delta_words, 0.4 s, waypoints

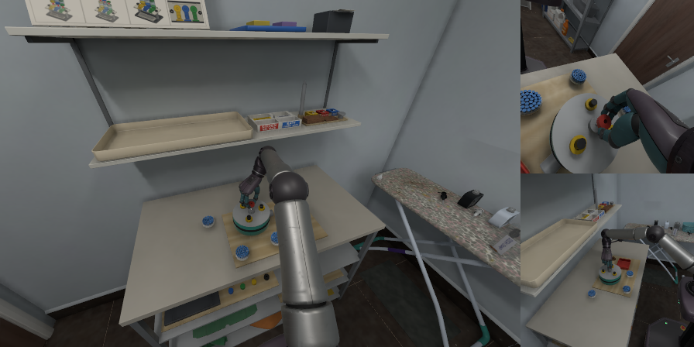R -42 604 632, 0 100 0, -75 0 -66, 20, tips 15 28 124, 24 64 125, 6 62 125, -10 43 56, -22 42 51. Base. Camera 741, 0 57 82, 100 0 0

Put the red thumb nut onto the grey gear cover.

R left 1 down 17 close 16t503519494i498488496m500493497r500499500l500500500
